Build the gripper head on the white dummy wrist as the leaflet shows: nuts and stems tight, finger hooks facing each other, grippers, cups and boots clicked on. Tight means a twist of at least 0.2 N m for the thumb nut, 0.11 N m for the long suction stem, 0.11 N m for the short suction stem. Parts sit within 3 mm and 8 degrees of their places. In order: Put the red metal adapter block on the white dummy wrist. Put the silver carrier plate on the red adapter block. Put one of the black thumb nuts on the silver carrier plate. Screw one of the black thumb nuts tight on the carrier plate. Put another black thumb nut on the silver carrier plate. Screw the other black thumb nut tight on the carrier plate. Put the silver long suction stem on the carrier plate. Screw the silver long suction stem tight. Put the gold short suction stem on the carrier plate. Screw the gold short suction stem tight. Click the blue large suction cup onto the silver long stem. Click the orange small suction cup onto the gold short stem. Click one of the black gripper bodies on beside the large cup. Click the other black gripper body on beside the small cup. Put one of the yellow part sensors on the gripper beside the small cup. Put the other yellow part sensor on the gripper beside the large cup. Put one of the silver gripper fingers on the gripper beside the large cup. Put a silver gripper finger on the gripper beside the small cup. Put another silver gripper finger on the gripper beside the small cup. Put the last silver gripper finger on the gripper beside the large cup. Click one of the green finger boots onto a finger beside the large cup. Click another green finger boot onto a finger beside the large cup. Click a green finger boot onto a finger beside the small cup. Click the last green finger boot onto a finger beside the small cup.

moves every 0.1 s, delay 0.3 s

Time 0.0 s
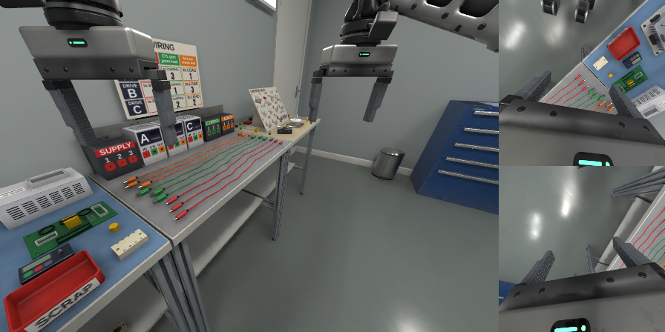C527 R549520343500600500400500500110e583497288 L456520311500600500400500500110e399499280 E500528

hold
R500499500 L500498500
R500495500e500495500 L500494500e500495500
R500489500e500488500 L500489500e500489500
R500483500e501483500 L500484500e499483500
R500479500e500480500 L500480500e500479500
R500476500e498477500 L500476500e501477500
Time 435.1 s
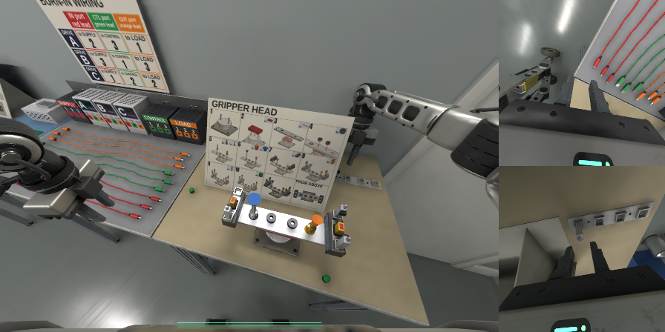C548 R580608349493594466598500479031e594542297 L412595299500600500500500600029e369530242 E500549

R500511500
hold
hold
R500500500500500500469
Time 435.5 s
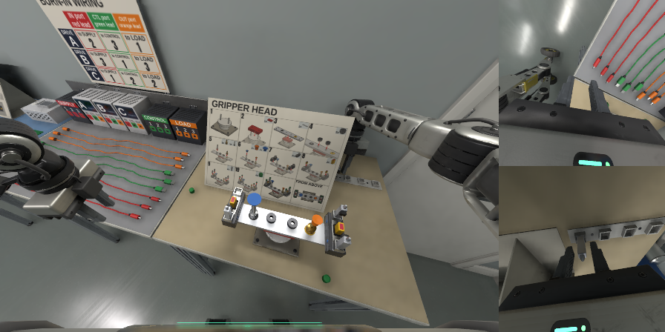C548 R580619349494594466599500484031e589548298 L412595299500600500500500600029e369530242 E500549

hold
hold
hold
hold
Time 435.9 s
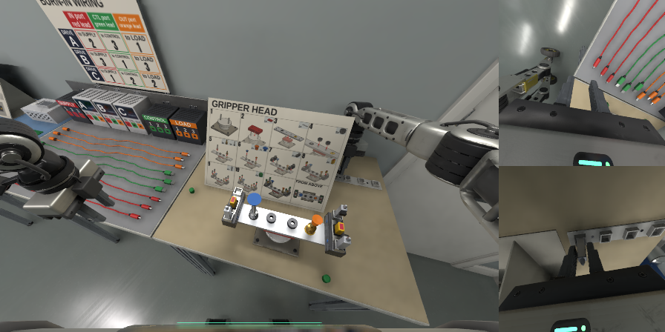C548 R580620349494594466599500484014e589548298 L412595299500600500500500600029e369530242 E500549

hold
R500488500
R501476497500502501500
R505469485498508508500
R508468472496513515500
R503467465498515516500
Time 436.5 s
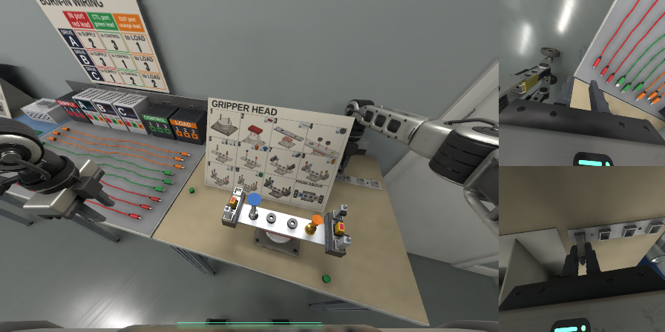C548 R580617349494594466599500483013e590547298 L412595299500600500500500600029e369530242 E500549

R494465463502514514500
R484463464505512509500
R475464468507510505500
R466467473507509502500
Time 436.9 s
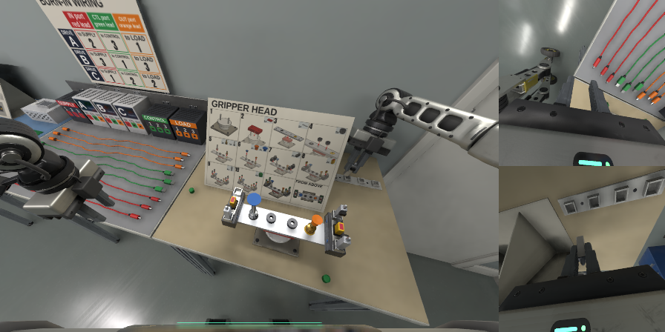C548 R581603337471590468592518466013e606543287 L412595299500600500500500600029e369530242 E500549

R459471478507508500500
R453477483506508499500
R449482487504508498500e497493507
R447488491502506497500
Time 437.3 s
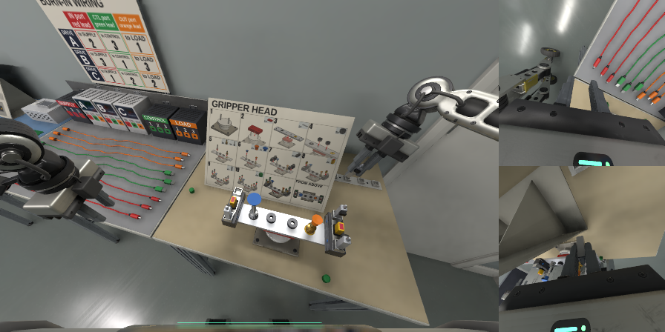C548 R570588324462591483585527455013e620537269 L412595299500600500500500600029e369530242 E500549

R446492493501504496500
R445497495499501496500
R446500496498498495500
R446504497495496494500
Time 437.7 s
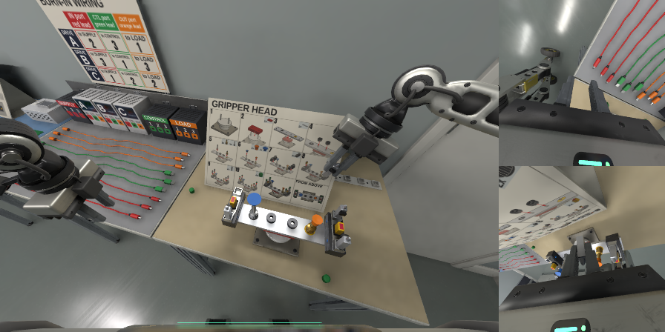C548 R548582319465593492582526448013e619535271 L412595299500600500500500600029e369530242 E500549

R447507498493493493500
R447507498492491493500e443499541
R447506497492489494500
R448503495493488495500
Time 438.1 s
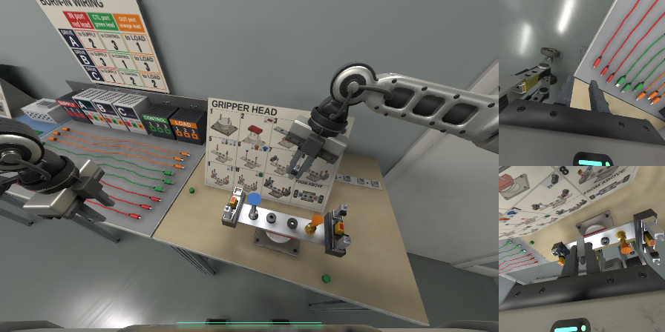C548 R524582317474595485585516450013e605536289 L412595299500600500500500600029e369530242 E500549

R451502494494488496500
R462505495496491498500
R475509496498494500500
R488507498499497500500
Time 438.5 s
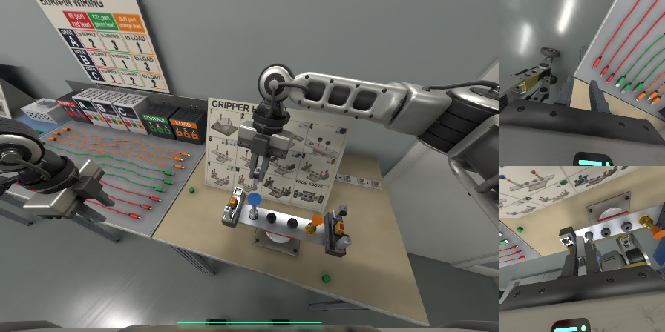C548 R501584316486595471593503464013e579536305 L412595299500600500500500600029e369530242 E500549

R496502500500499500500
hold
hold
hold
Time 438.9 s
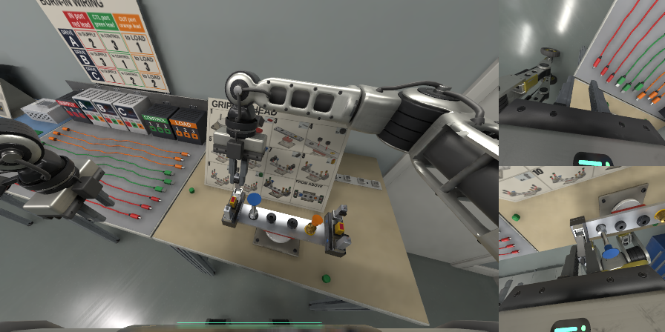C548 R492587315490594467596500472013e565537308 L412595299500600500500500600029e369530242 E500549

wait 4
R500506500
R499511500
R499511500500499500500
R500508500
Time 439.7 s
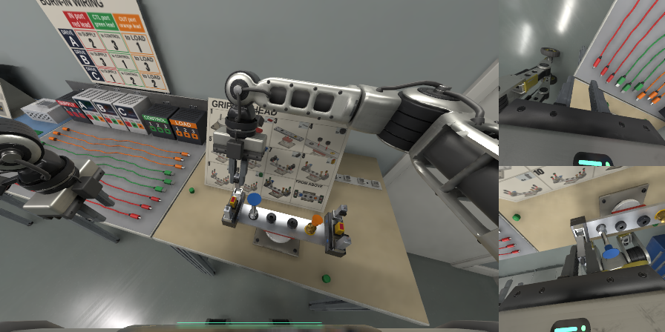C548 R492587315490594467596500472013e565537308 L412595299500600500500500600029e369530242 E500549

R500506500
R500504500
R500504500
R500504500
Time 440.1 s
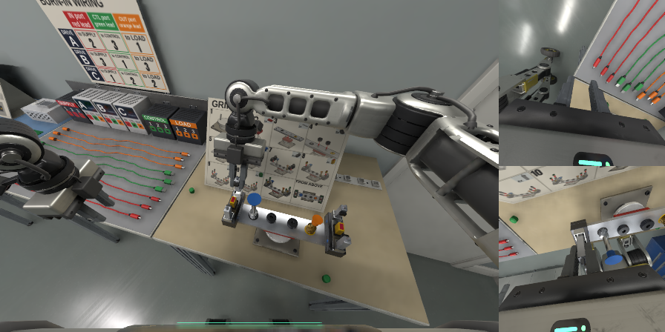C548 R491591315490594467596500473013e565539308 L412595299500600500500500600029e369530242 E500549

hold
hold
hold
R500502501
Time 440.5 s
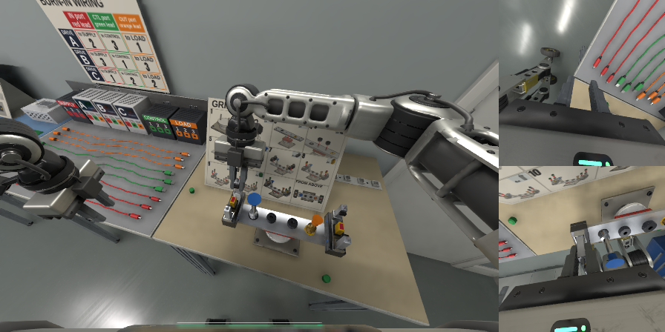C548 R491593315490594467596500473013e565540308 L412595299500600500500500600029e369530242 E500549

R500504501
R500504501
R500504501
R500504501
R500504501
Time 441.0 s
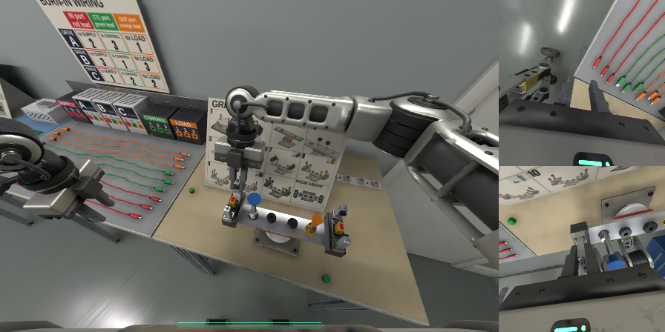C548 R491594315490594467596500473013e564541308 L412595299500600500500500600029e369530242 E500549

hold
hold
R501502501501500500514
R501502501501500500511
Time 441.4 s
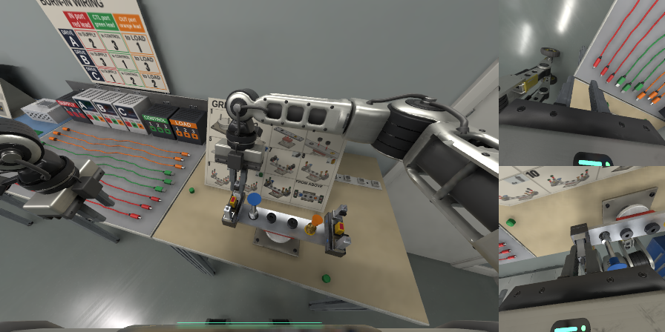C548 R491595315490594467596500473013e564541308 L412595299500600500500500600029e369530242 E500549

hold
hold
hold
hold
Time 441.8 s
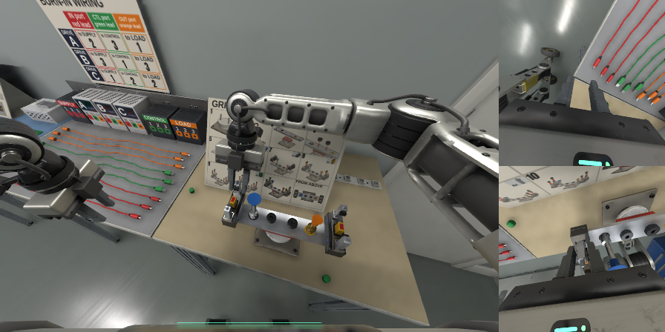C548 R492596315490594467596500473024e565541308 L412595299500600500500500600029e369530242 E500549

hold
R500488499 L510504510
R501477499 L521510520500499500500
R507471500 L529516527
R517471500501500500500 L533519530500498500505
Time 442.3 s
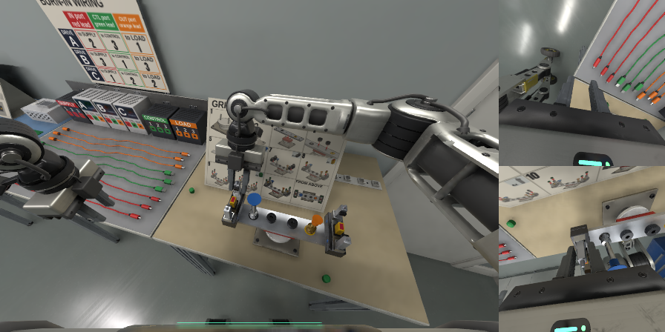C548 R492596315490594467596500473024e565541308 L412595299500600500500500600029e369530242 E500549

R533478499504500499500 L534520531
R548486499507500498500 L535520532500498500500
R555494498509500497500 L535520532500498500500
R557498499510500496500 L534520532e527509541
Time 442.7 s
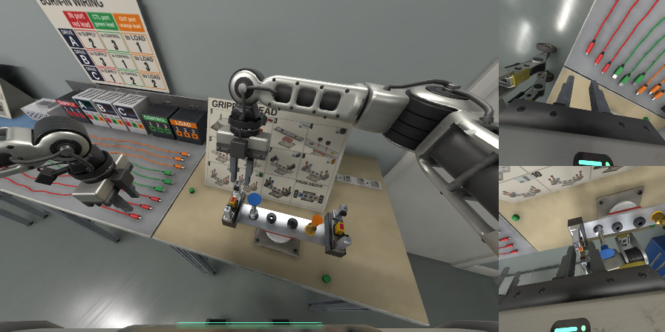C548 R495584315490594468596501473024e569536308 L423601310500600500498500600034e373532260 E500549

R557499499510500496500 L532519530501499499500
R557499499511500496500 L530517528501498500500
R555499499510500497500 L524514522
R552499498509499497500 L517510516
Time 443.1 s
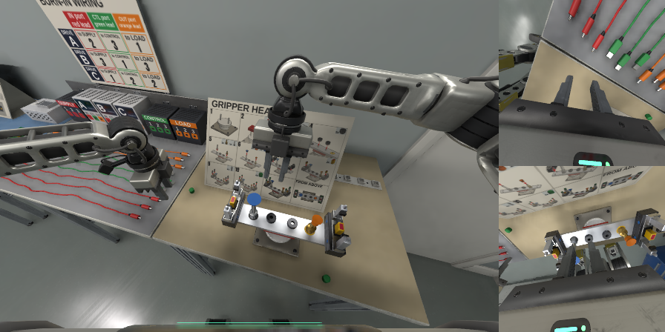C548 R517581314494598481596501472024e589532301 L438610323500600499496501600034e384537280 E500549

R542499498506500497500 L509505509
R529499499504500498500
R515500500
hold
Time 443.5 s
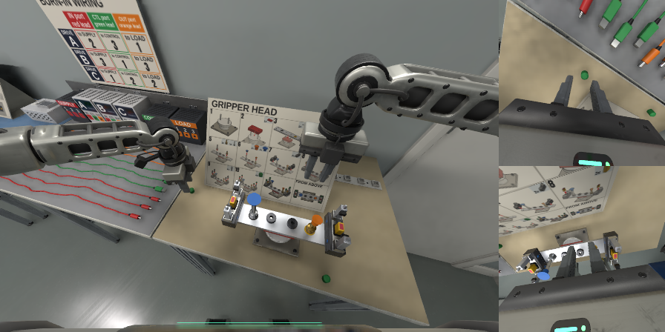C548 R541580313498600497596501473024e608530286 L449616333500600500494500600034e394541291 E500549

hold
R500500500
hold
hold
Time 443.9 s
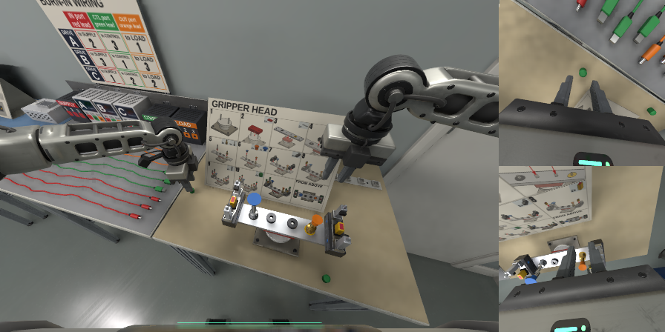C548 R549580313500600500596500473024e614530280 L450617334500600500494500600034e395541292 E500549

hold
L497512500
L495523500
L496525500
L498519501
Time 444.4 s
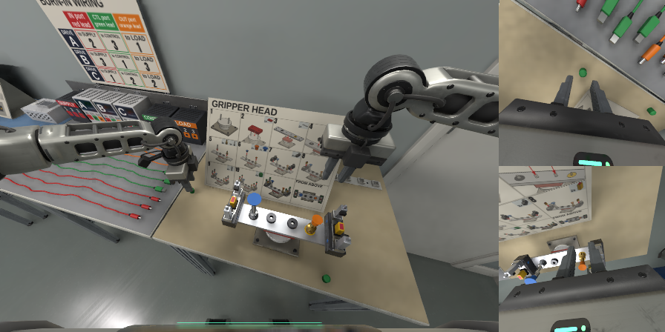C548 R549580313500600500596500473024e614530280 L450617334500600500494500600034e395541292 E500549

L500510500500500499500
hold
L500500500
L500500500500500500466
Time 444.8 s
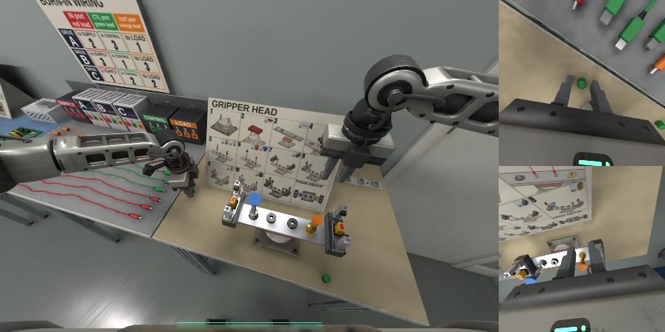C548 R549580313500600500596500473024e614530280 L448626334500600500494500600034e396545292 E500549

hold
hold
hold
hold
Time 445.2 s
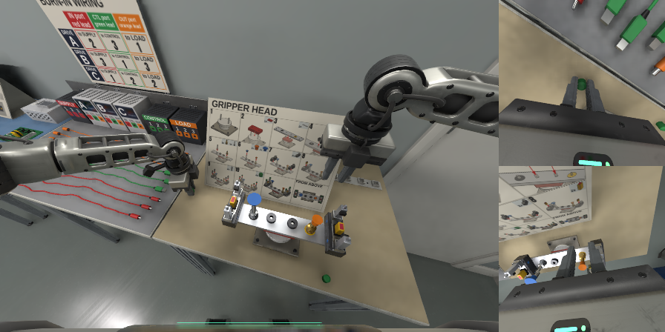C548 R549580313500600500596500473024e614530280 L448627334501600500494500600015e396546291 E500549

hold
L502487496500502500500
L503474491500507500500
L504471485500516500500
L506476480500525500500e492485496
L507480478500530500500
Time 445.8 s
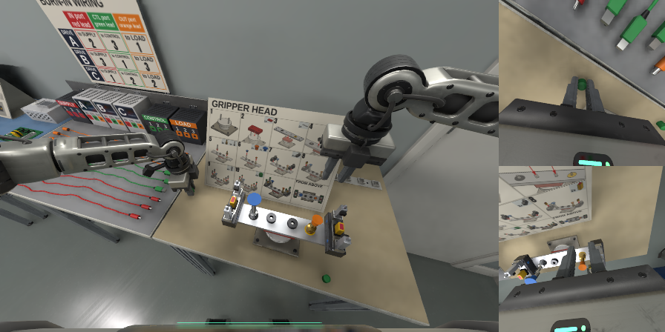C548 R549580313500600500596500473024e614530280 L449625333501600500495500600016e395545291 E500549

L507482478499531500500
L506485479499531500500
L506486481500531500500
L506487482500530500500
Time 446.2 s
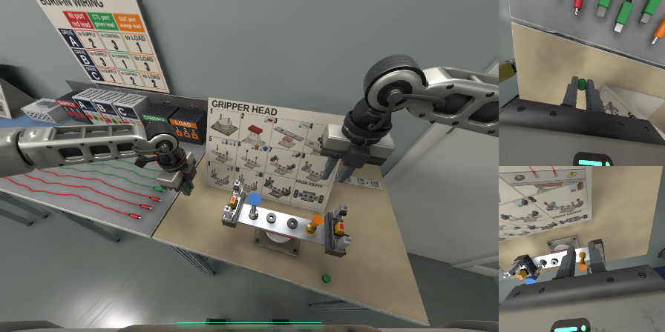C548 R549580313500600500596500473024e614530280 L451613326501600500529499596016e391539289 E500549

L506487482500530500500
L507487483500530500500e499490500
L507487484500530500500
L509487485499531500500
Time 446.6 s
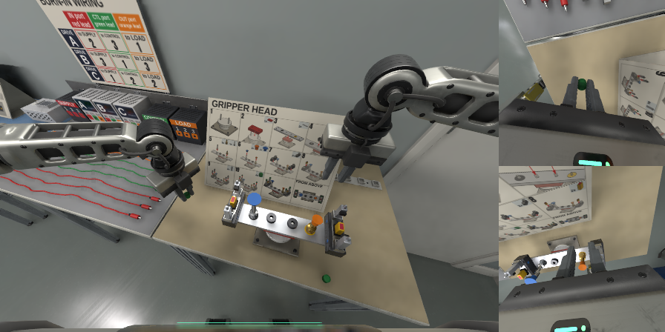C548 R549580313500600500596500473024e614530280 L454607317501600500569500573016e389536287 E500549

L510487486500531500500
L512486488500530500500
L513486489500530500500
L514487491500531500500
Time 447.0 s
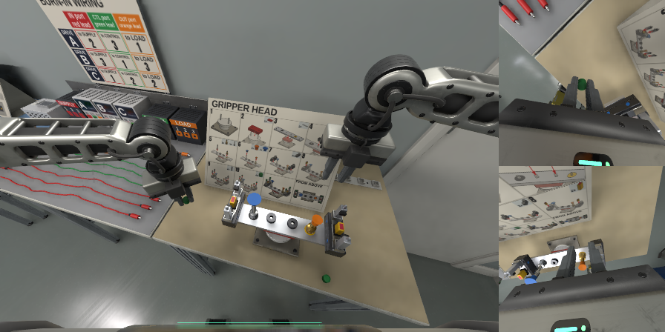C548 R549580313500600500596500473024e614530280 L457601310500600499594500534016e389533288 E500549

L516487492500531500500
L517486493500530500500e514490513
L517486494500530500500e515489513
L518487494499530500500e516491513
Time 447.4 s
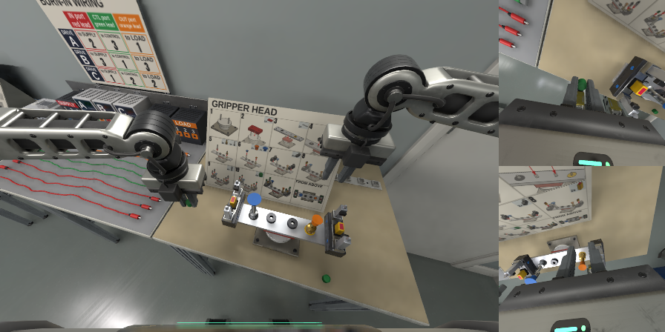C548 R549580313500600500596500473024e614530280 L462596305500600500599500488016e392530291 E500549

L519487495499530500500
L521485496500530500500
L522484495500530500500
L523484494500530500500
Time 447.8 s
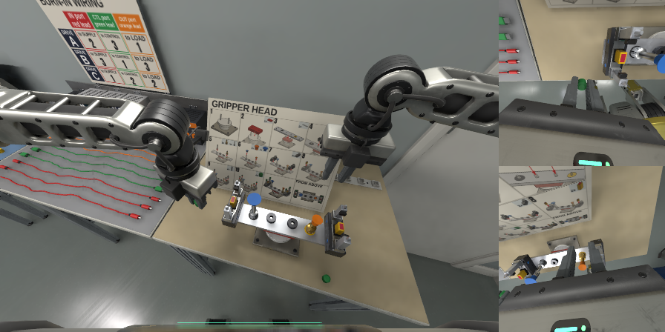C548 R549580313500600500596500473024e614530280 L470590302499600499584500445016e399526296 E500549

L524485494500528500500
L522492495500520500500
L519499496500511499500
L511501498500505499500
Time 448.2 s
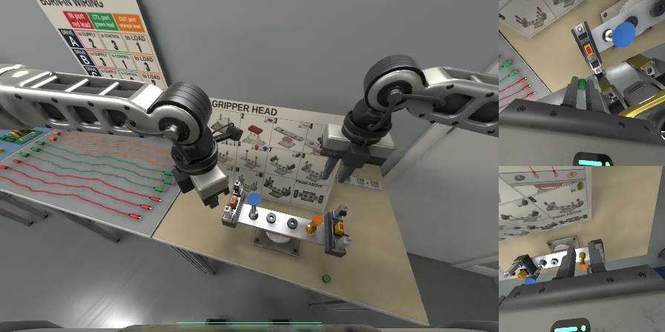C548 R549580313500600500596500473024e614530280 L479583300499600500551500414016e408523302 E500549

hold
hold
hold
hold
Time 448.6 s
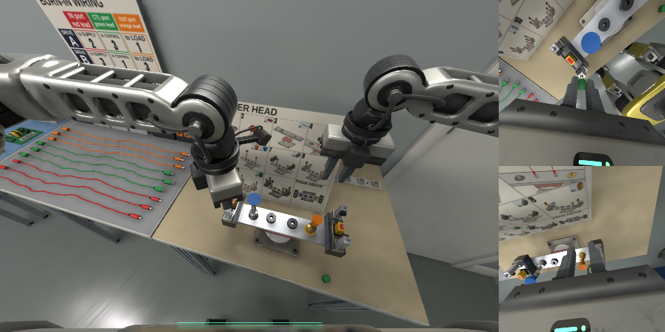C548 R549580313500600500596500473024e614530280 L487581298499600500532500405016e415522305 E500549

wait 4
L499505500
L498509499
L499510499500501500500
L500508500
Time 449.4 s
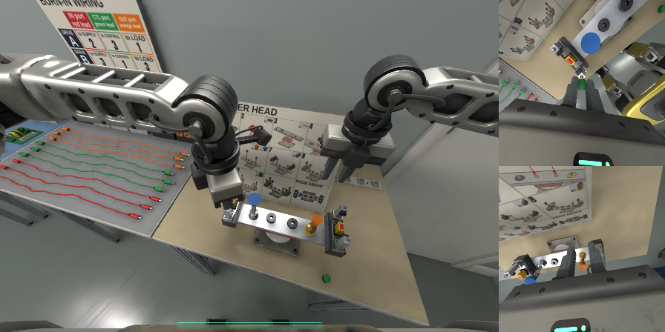C548 R549580313500600500596500473024e614530280 L487581298499600500532500405016e415522305 E500549

L500506500
L500505500
L500504500
L500503500
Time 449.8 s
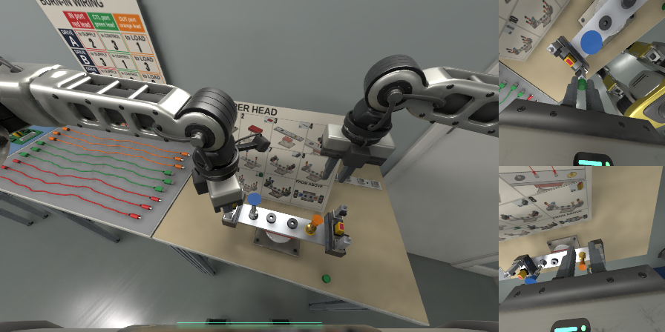C548 R549580313500600500596500473024e614530280 L486585298499600500531500405016e415524305 E500549

hold
hold
hold
L500501500
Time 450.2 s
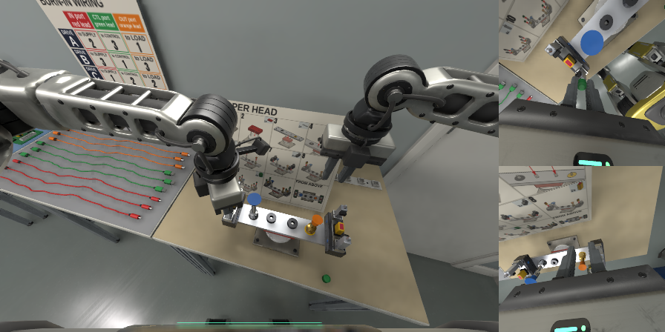C548 R549580313500600500596500473024e614530280 L486586298499600500531500405016e415525305 E500549

L500503500
L500505500
L500505500
L500505500
L500505500
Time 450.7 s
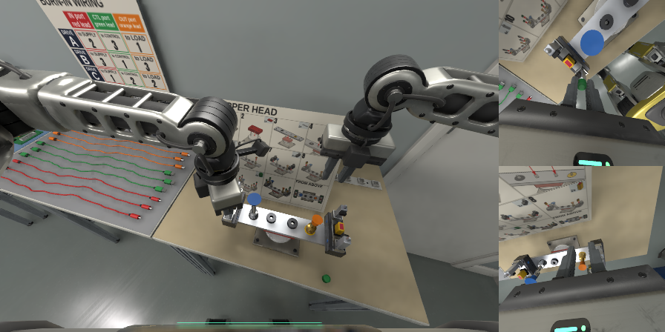C548 R549580313500600500596500473024e614530280 L486587298499600500531500405016e415526305 E500549

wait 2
L500503500
L500500500
L500498500
L500496500
hold
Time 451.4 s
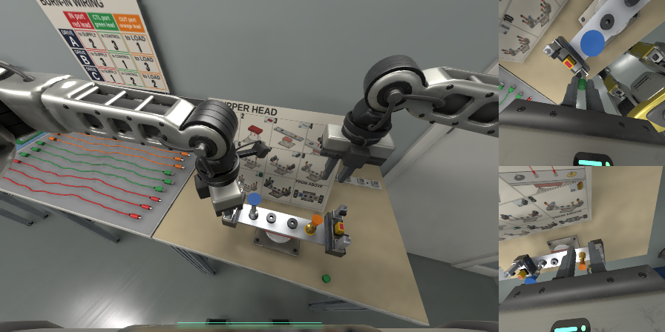C548 R549580313500600500596500473024e614530280 L486588298499600500531500405016e415526305 E500549

L500498500
hold
hold
hold
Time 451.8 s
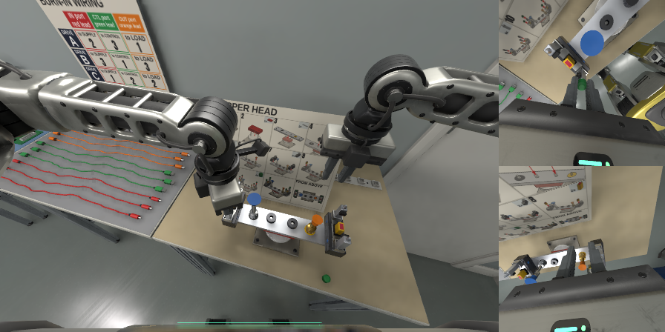C548 R549580313500600500596500473024e614530280 L486587298499600500531500405016e415526305 E500549

hold
hold
L500503500
L500504500500500500514e500497500
L500503500500500500511e501498501
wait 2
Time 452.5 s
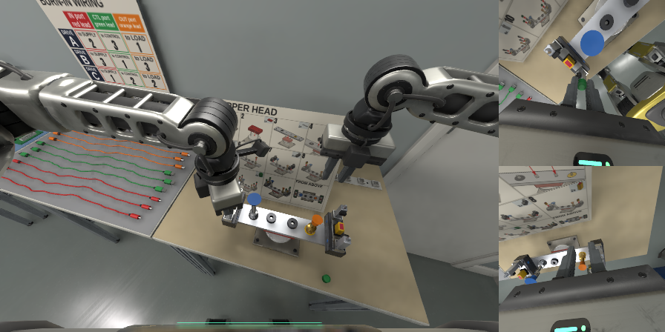C548 R549580313500600500596500473024e614530280 L486588298499600500531500405016e415526305 E500549

hold
hold
L499489500
L496478502500498500500
L484476508500491501500
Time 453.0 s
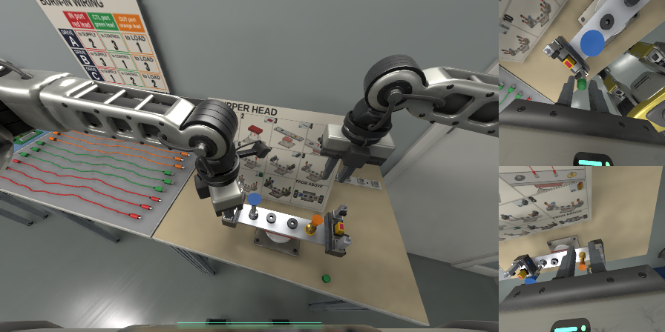C548 R549580313500600500596500473024e614530280 L486588298499600500531500405027e415525305 E500549

L472480514500483501500
L464484517499476501500
L463487517499472501500
L465490517499471501500
